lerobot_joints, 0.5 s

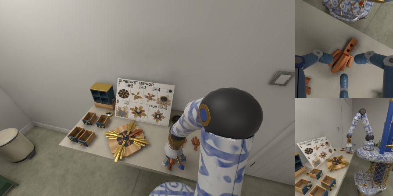R joints -6 16 1 141 -1 24 -67, 346 37 19, -1 0 -100, 25 97 0, 46, tips 0 -31 133, 26 16 133, -27 16 132. Torso joints 501. Base. Camera 26 155 717, 78 4 -63, 5 -100 0
{"j1.pos": -6.5, "j2.pos": 16.3, "j3.pos": 0.9, "j4.pos": 140.5, "j5.pos": -0.7, "j6.pos": 23.7, "j7.pos": -67.3, "grip.pos": 32, "thumb_x.pos": 0.0, "thumb_y.pos": -31.4, "thumb_z.pos": 132.8, "index_x.pos": 26.4, "index_y.pos": 15.5, "index_z.pos": 132.9, "middle_x.pos": -26.7, "middle_y.pos": 15.8, "middle_z.pos": 132.4, "t1.pos": 501.0, "forward.pos": 0.0, "left.pos": 0.0, "turn_left.pos": 0.0}

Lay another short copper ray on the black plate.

{"j1.pos": -6.8, "j2.pos": 19.5, "j3.pos": 0.8, "j4.pos": 140.3, "j5.pos": -0.6, "j6.pos": 20.6, "j7.pos": -66.2, "grip.pos": 21, "thumb_x.pos": 0.0, "thumb_y.pos": -22.2, "thumb_z.pos": 132.8, "index_x.pos": 16.7, "index_y.pos": 9.9, "index_z.pos": 132.9, "middle_x.pos": -18.1, "middle_y.pos": 10.7, "middle_z.pos": 132.4, "t1.pos": 501.0, "forward.pos": 0.1, "left.pos": -0.2, "turn_left.pos": 0.0}
